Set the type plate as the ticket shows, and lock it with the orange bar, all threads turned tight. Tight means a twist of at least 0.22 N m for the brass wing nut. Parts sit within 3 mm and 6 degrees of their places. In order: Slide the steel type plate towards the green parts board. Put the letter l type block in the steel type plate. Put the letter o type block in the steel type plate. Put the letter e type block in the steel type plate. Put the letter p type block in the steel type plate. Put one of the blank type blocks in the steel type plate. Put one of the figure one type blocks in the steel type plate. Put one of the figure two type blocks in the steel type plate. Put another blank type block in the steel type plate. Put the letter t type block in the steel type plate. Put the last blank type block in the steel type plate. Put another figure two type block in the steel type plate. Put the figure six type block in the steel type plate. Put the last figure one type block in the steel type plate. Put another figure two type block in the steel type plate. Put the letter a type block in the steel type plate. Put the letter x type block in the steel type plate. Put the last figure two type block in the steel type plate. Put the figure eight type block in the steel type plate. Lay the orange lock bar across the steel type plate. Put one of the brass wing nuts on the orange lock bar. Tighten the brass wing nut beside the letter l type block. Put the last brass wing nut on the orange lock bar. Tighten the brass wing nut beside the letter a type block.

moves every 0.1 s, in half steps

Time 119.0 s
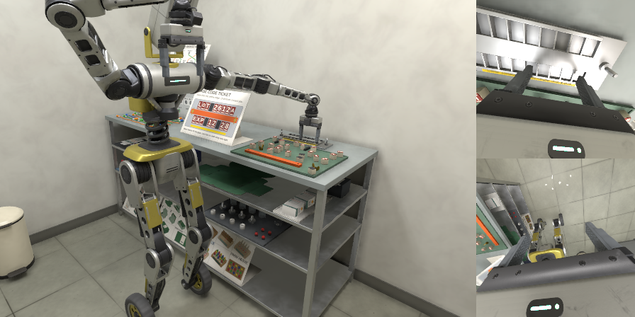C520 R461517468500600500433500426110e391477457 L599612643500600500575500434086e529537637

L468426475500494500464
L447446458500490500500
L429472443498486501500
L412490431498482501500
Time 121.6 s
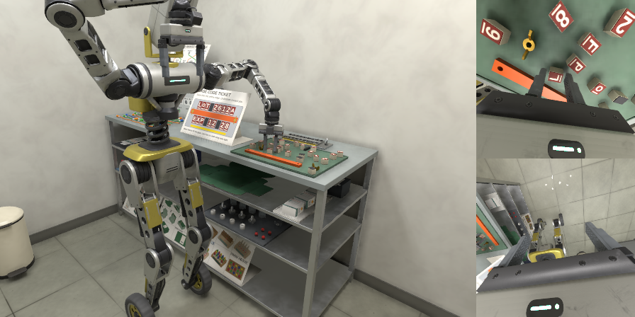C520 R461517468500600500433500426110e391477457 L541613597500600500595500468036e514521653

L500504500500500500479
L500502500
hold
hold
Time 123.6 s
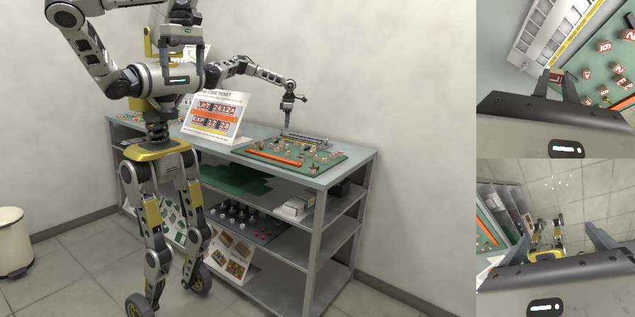C520 R461517468500600500433500426110e391477457 L571595660500600499469500405025e502516660

L547512599502564499500
L540522582500550500500
L529530560502536499500
L518536535503522500500
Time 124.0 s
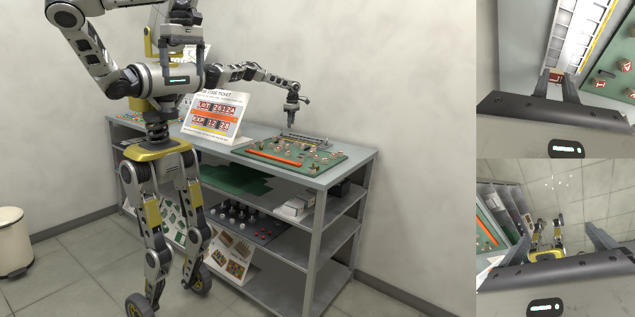C520 R461517468500600500433500426110e391477457 L579600676500600499440499420025e512524654

L509532516503512500500
L504522505
L501512502
hold
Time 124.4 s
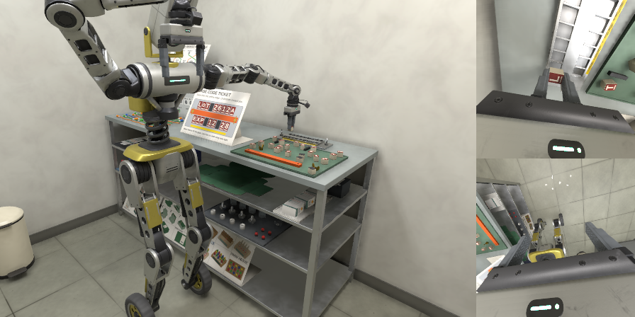C520 R461517468500600500433500426110e391476457 L580605677500600500437500422025e516526652

hold
hold
L502512499
L502522499
L502528499
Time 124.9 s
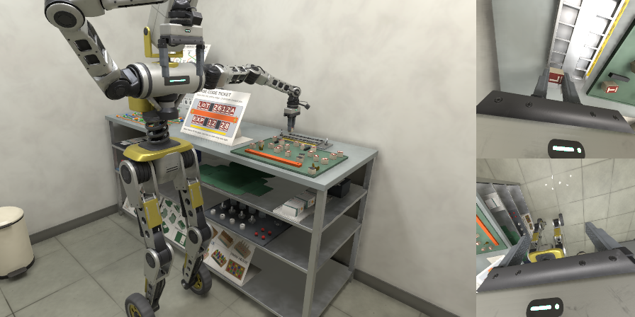C520 R461517468500600500433500426110e391476457 L580606677500600500437500422025e517527651

L501526502
L501522502
L500518500
L500516500
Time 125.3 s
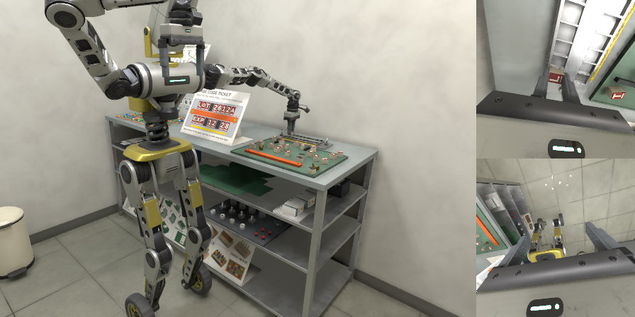C520 R461517468500600500433500426110e391476457 L580612677500600500437500422025e519530649

L500512500
hold
hold
L500510500500500500510
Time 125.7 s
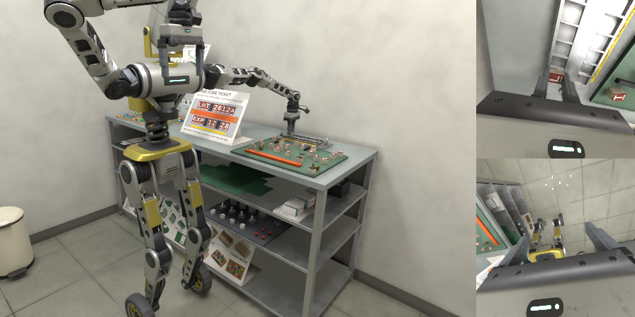C520 R461517468500600500433500426110e391476457 L580612677500600500437500422025e520530648

L500510500500500500509
hold
hold
L500500500
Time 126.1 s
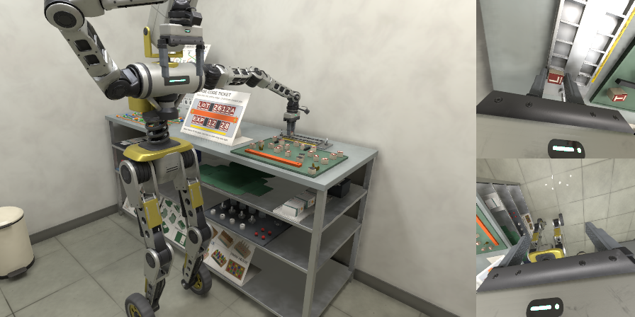C520 R461517468500600500433500426110e391477457 L580613677500600500437500422034e520530648

L500482500
L500458494
L493438471500500500503
L488432444
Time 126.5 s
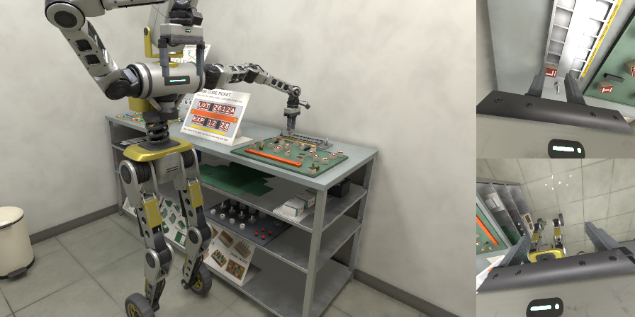C520 R461517468500600500433500426110e391476457 L579604673500600500437500422037e515526652

L483450411500498500500e448468535
L478474384e459480526
L476492369
L475498368498498501500
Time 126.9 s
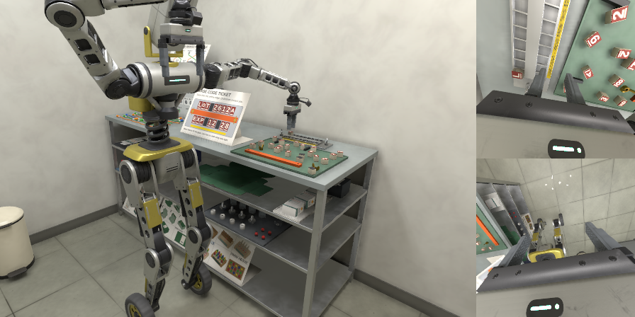C520 R461517468500600500433500426110e391476457 L574598648500600500438501422037e507520658

L472502368
L472502368498498501500
L473502366
L475500368498496501500
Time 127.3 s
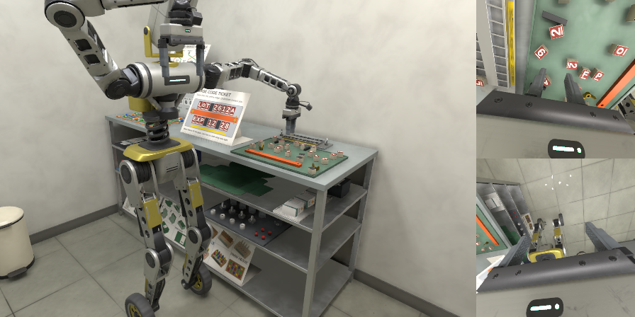C520 R461517468500600500433500426110e391476457 L568598620500600500439500421037e509520656

L475502368
L473504372500498500500
L476512388500498500500
L482522410
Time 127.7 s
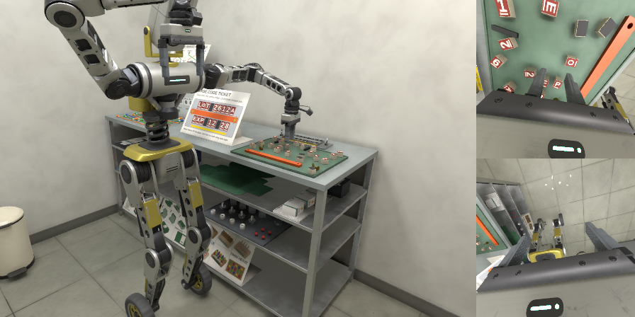C520 R461517468500600500433500426110e391476457 L563600595500600500441500420037e518525650

L488530438
L494534466
L498528486
L499518496
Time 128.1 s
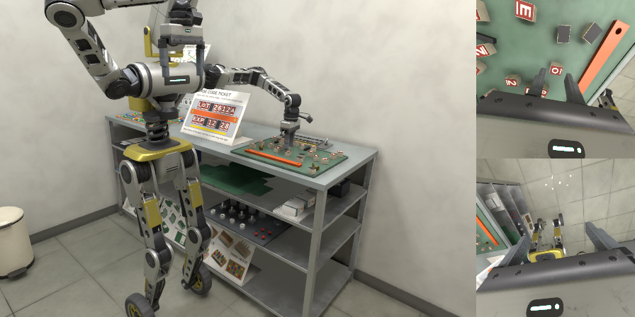C520 R461517468500600500433500426110e391476457 L562606588500600500441500419037e523530645

L500508500
hold
hold
hold
L500514500
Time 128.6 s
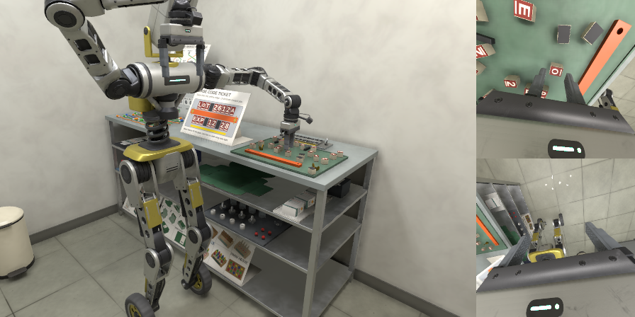C520 R461517468500600500433500426110e391476457 L562607588500600500441500420037e523530645

L502526499
L502530499
L500526500
L499518498
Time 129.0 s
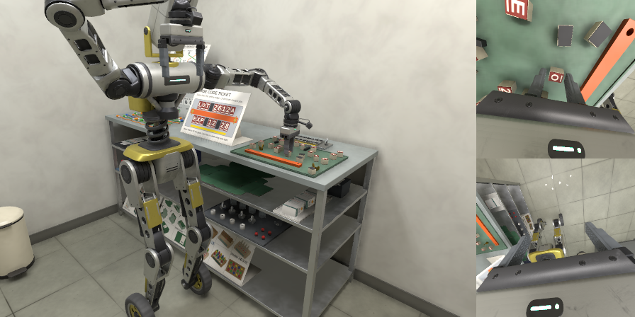C520 R461517468500600500433500426110e391476457 L562613588500600500441500420037e524531643

L499508498499500498478
L500502500
hold
hold
L500496500
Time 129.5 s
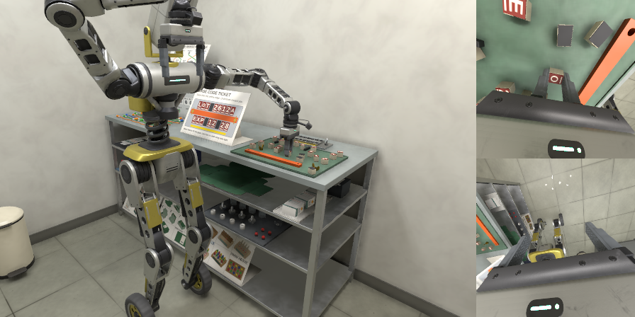C520 R461517468500600500433500426110e391476457 L562613588501600500441500420025e524531643

L500480500
L501458502
L504436510
L507424529
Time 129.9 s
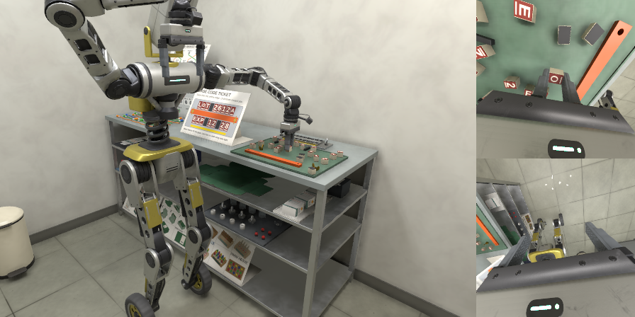C520 R461517468500600500433500426110e391476457 L562605589501600500441500420025e523529646

L516436561
L524458591e459474538
L528480611501502502500e457478535
L529494615e460482530
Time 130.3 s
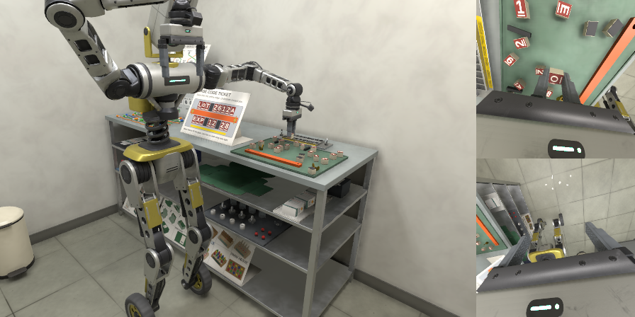C520 R461517468500600500433500426110e391477457 L567595606500600500440500420025e514524653

L529500615500504500500e469486522
L529502615
L529502615500502500500
L529502615
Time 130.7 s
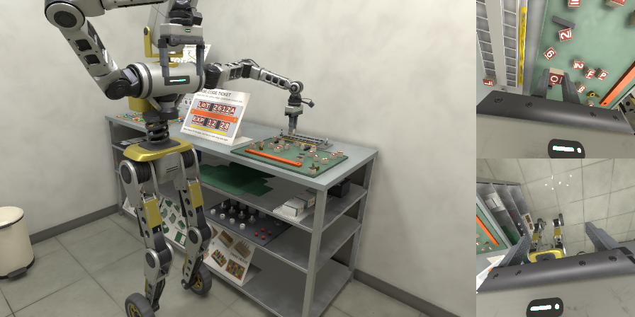C520 R461517468500600500433500426110e391476457 L572595628500600499439499421025e509521657

L531500614502502499500
L531500614502504499500
L529502615
L530506612
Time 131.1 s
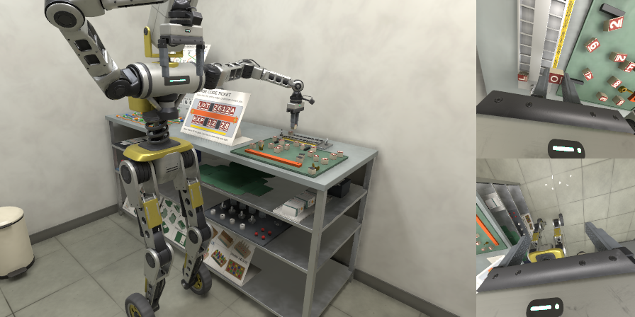C520 R461517468500600500433500426110e391476457 L580596655500600499437499422025e510522656

L523518596502502499500
L519530576
L514536549
L508536525
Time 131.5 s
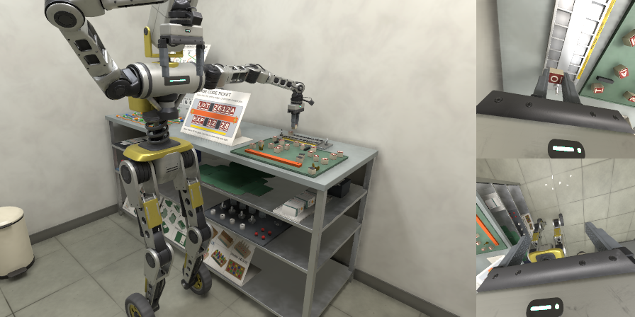C520 R461517468500600500433500426110e391476457 L584601672500600499437499423025e518527650

L502528509
L500516503
L500508500500502500500
hold
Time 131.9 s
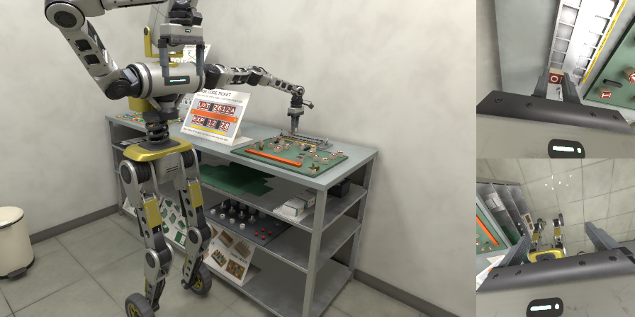C520 R461517468500600500433500426110e391476457 L584605673501600500436500423025e520529648

hold
L500500500
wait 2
L503508500
L503516500
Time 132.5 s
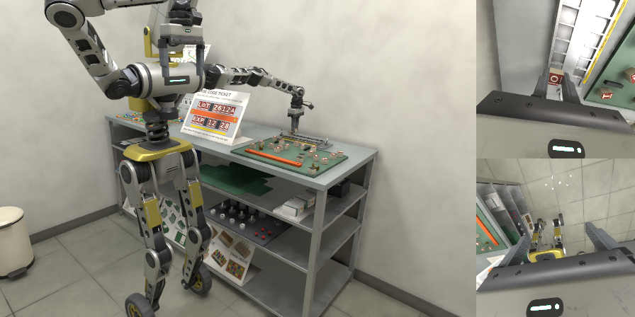C520 R461517468500600500433500426110e391476457 L585606673500600499436500423025e521529647

L503520500
L500520500
L500518500
L502518499
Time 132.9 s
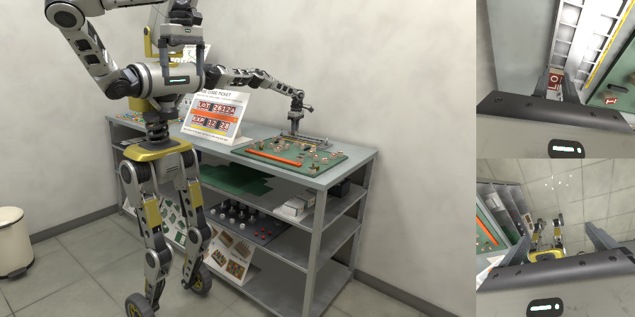C520 R461517468500600500433500426110e391476457 L585610673500600499436500423025e522532646

L500516500
L500512500
hold
hold
hold
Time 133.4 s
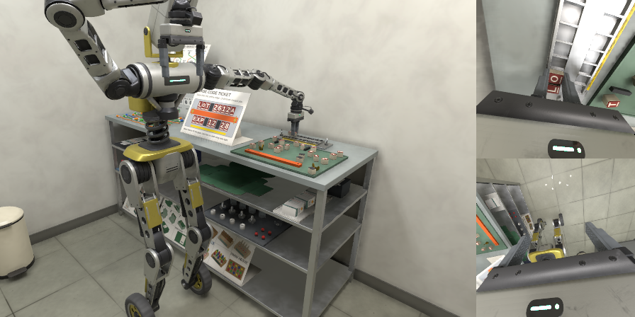C520 R461517468500600500433500426110e391476457 L585612673501600499436500423025e523533644

L500502500500500500510
L500502500500500500509
hold
hold
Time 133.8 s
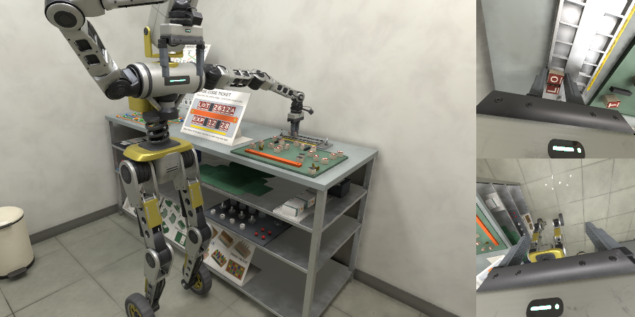C520 R461517468500600500433500426110e391476457 L585613673500600499436500423034e523533644

L500488500
L500468500
L501450486
L501438459498498501503
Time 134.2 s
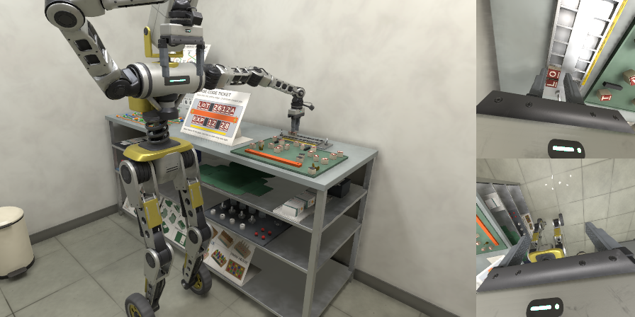C520 R461517468500600500433500426110e391476457 L585605671500600499436500423034e521530647

L503444428
L506464401
L506486383
L507496377500498500500
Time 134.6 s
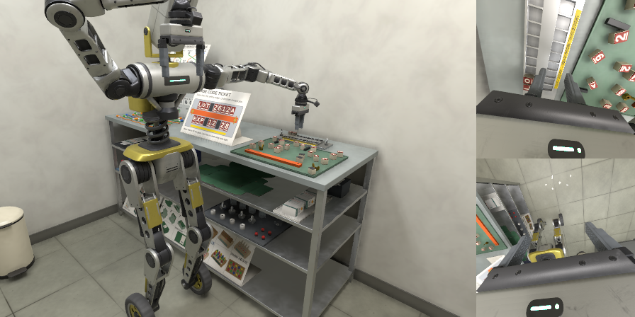C520 R461517468500600500433500426110e391476457 L586598649500600499437500423037e516525652

L507500377
L507500374
L507500374
L507500377500498500500
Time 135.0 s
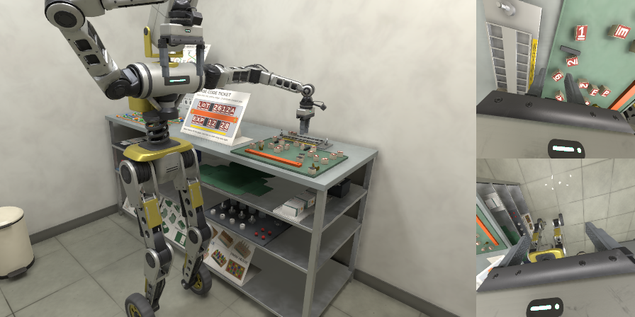C520 R461517468500600500433500426110e391476457 L587598623500600500437500422037e520527648

L507502377
L507502374
Re500500500 L506508386498498501500e542516447
L505518403
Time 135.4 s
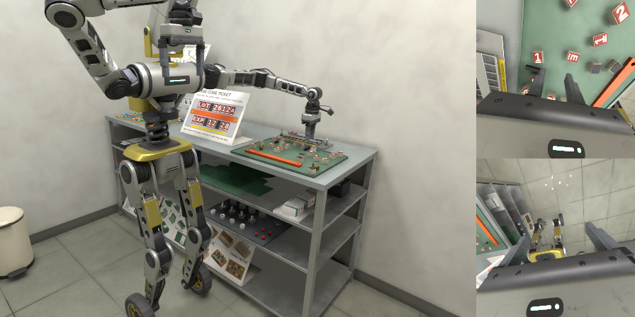C520 R461517468500600500433500426110e391476457 L588599600500600500438500421037e528532638

L505526429
L500536457
L501532480500500500500
L502522493
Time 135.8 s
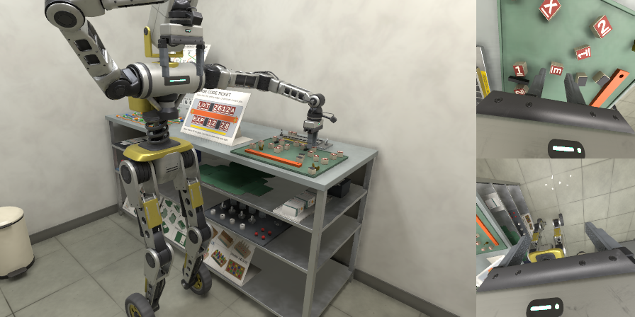C520 R461517468500600500433500426110e391476457 L589606589500600500439500421037e533535631

L500512500
hold
hold
hold
L500512500
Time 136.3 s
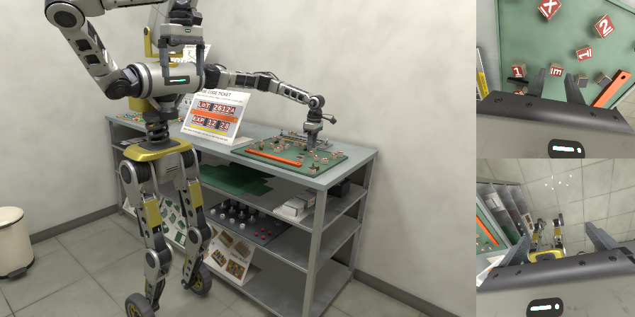C520 R461517468500600500433500426110e391476457 L589607589500600500439500421037e533535631

L500524497500502500500
L499530498
L500526500
L500516500
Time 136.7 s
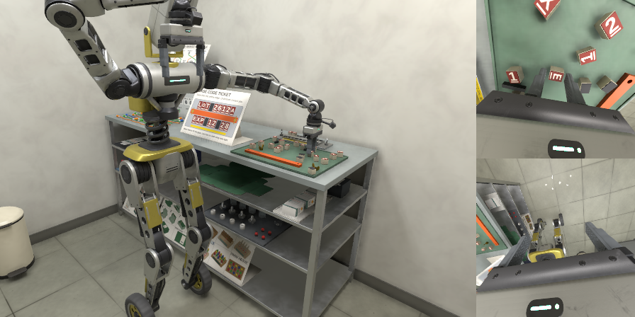C520 R461517468500600500433500426110e391476457 L589612589500600500438500422037e533537630

L500508500500500500478
hold
hold
hold
L500496500
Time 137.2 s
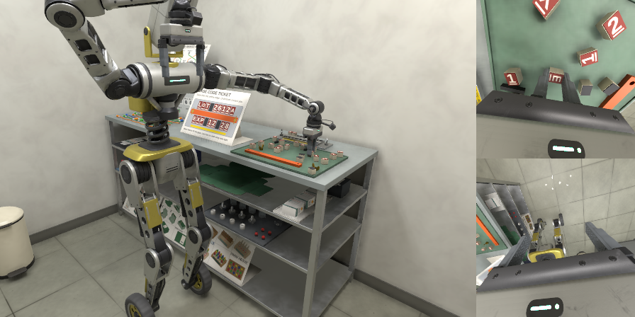C520 R461517468500600500433500426110e391476457 L589613589500600500438500422025e533537630

L500478500
L500454503500496500500
L496432517500476500500
L492422534500452500500
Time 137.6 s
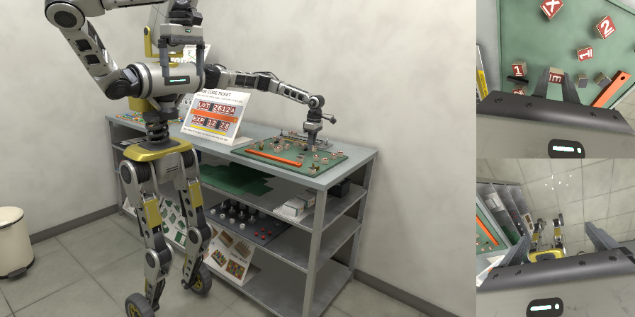C520 R461517468500600500433500426110e391476457 L589607589500600500440500420025e532534633

L486438560500426500500
L479464582501410502500
L477484589501404502500
L480496587500402500500
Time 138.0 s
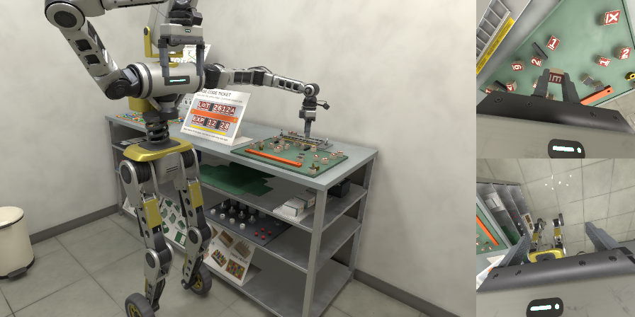C520 R461517468500600500433500426110e391476457 L586595604500600500493500400025e524529644

L482500582500402500500
L481500581500402500500
L481500578500402500500
L481500578500402500500e464488532
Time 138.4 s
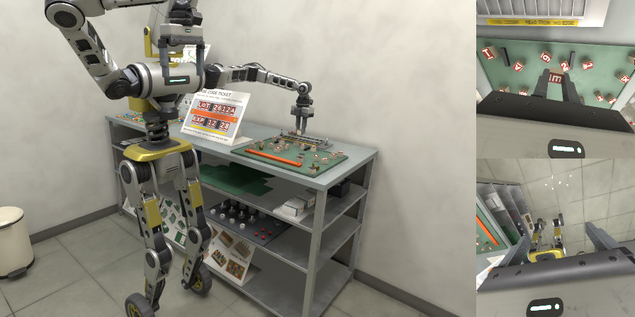C520 R461517468500600500433500426110e391476457 L581595623501600500568500427025e516525652

L481500578498402501500
L482500577500402500500
L482502580501402502500
L482500582501402502500
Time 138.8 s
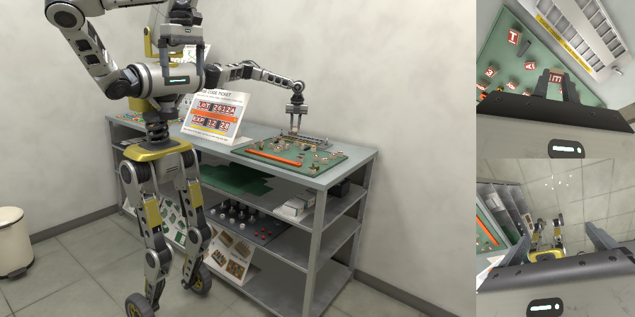C520 R461517468500600500433500426110e391477457 L577595640500600500600500491025e509522657

L480502587500402500500e472490517
L479504588500404500500e471492515
L480514584500414500500e480496510
L481524572500428500500e490500506
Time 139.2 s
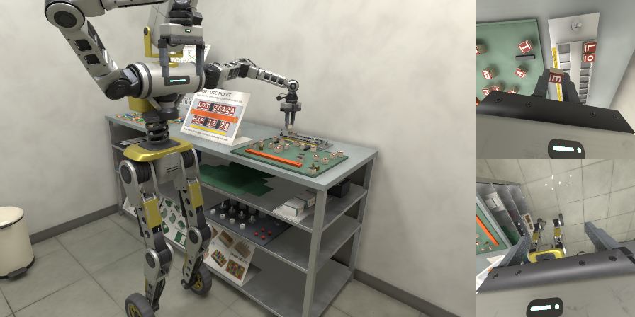C520 R461517468500600500433500426110e391477457 L573597659500600500582500557025e504520659

L488532550500450500500
L494536529502470499500
L498530513503486500500
L498518504
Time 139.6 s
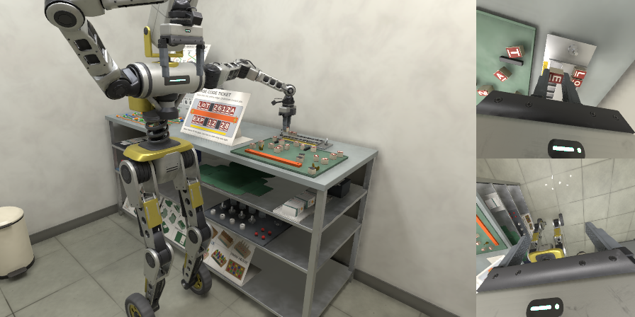C520 R461517468500600500433500426110e391476457 L571604666500600500564500577025e505521659

L500508500
L500504500
hold
hold
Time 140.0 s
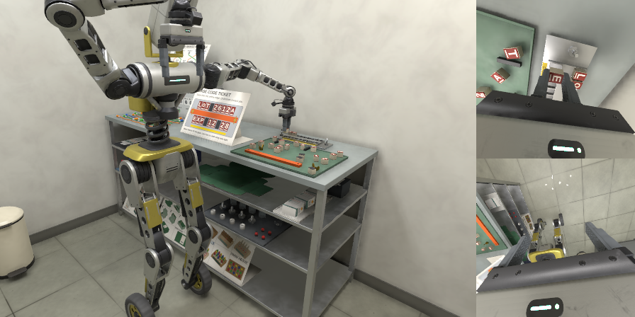C520 R461517468500600500433500426110e391476457 L571605667500600501564500577025e505521659

hold
L500510497
L500518497
L500522500
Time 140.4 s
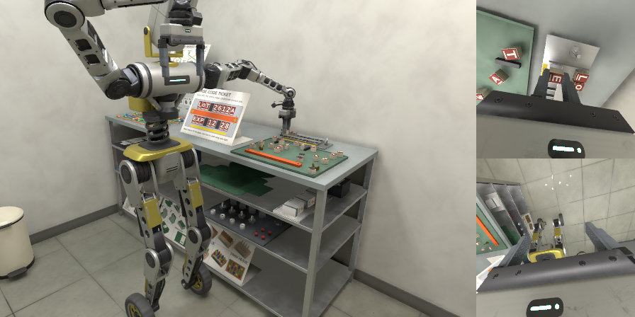C520 R461517468500600500433500426110e391476457 L571607666500600501564500577025e506522659

L501522502
L500520500499500498500
L500518500
L500516500
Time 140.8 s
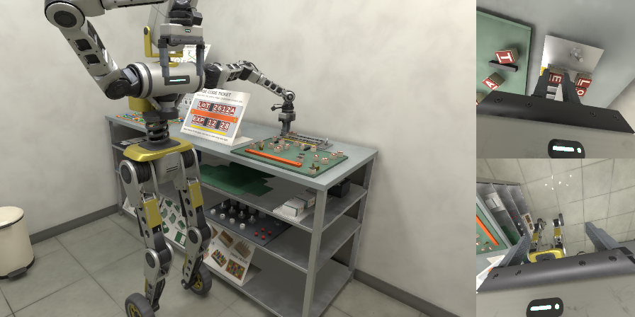C520 R461517468500600500433500426110e391476457 L571612666500600500564500577025e507523658

L500512500
L500506500
hold
hold
L500504500500500500510
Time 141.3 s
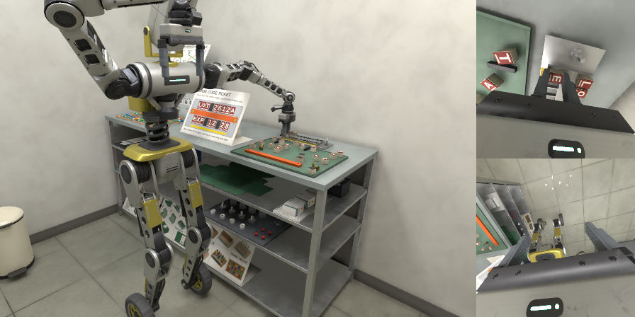C520 R461517468500600500433500426110e391476457 L571612666500600500564500577025e508523657

L500504500500500500509
hold
hold
L500488500
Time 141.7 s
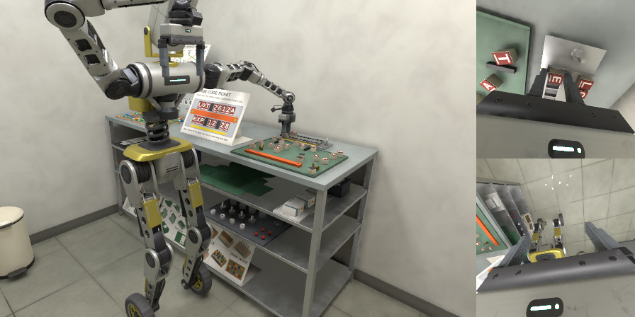C520 R461517468500600500433500426110e391476457 L571613666500600500564500577034e508523657

L500468500
L495450488500510500500
L488438465500530500503e463484519
L480444435501552502500e462484517
